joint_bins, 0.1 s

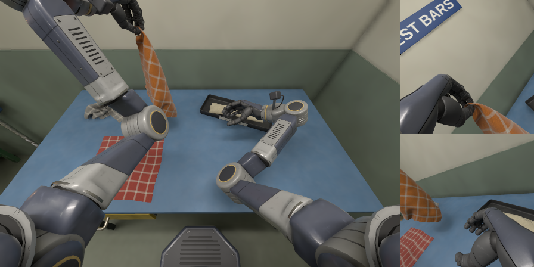R joints -24 47 64 85 25 -108 -12, 543 -113 1012, -16 83 -53, 98 19 0, 50, tips 15 14 124, 21 79 125, 4 80 125, -12 81 122, -28 82 109. L joints -12 80 27 88 4 -104 -35, 612 179 1305, 49 -15 -86, -77 40 -51, 0, tips 15 -42 123, 20 -56 125, 4 -54 125, -12 -50 122, -28 -51 109. Torso joints 608. Base. Head 0 52. Camera 110 0 1462, 61 0 -79, 0 -100 0

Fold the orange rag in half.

128 129 128 129 128 127 129 134 128 128 128 128 128 128 128 128 128 128 128 128 128 128 128 135 137 120 119 140 127 135 0 128 128 128 128 128 128 128 128 128 128 128 128 128 128 128 126 128 128 128 128 128
